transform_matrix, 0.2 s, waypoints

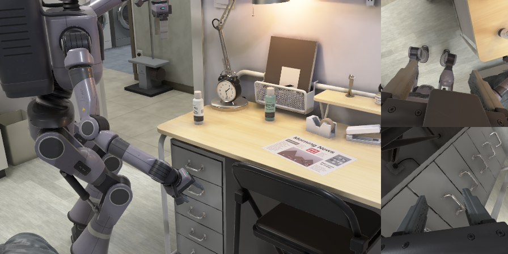R 381 -510 89, 61 36 -70, -77 11 -62, 62. L 398 -66 585, 0 0 -100, 0 -100 0, 94. Camera -9 -1931 944, 25 89 -38, 96 -28 -4
right matrix: 0.148 -0.775 0.615 0.381 -0.928 0.107 0.358 -0.510 -0.343 -0.623 -0.703 0.089; gripper: 0.062
left matrix: 1.000 0.001 0.000 0.398 0.001 -1.000 0.000 -0.066 0.000 0.000 -1.000 0.585; gripper: 0.094

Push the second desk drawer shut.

right matrix: 0.148 -0.775 0.615 0.365 -0.928 0.107 0.358 -0.517 -0.343 -0.623 -0.703 0.101; gripper: 0.090
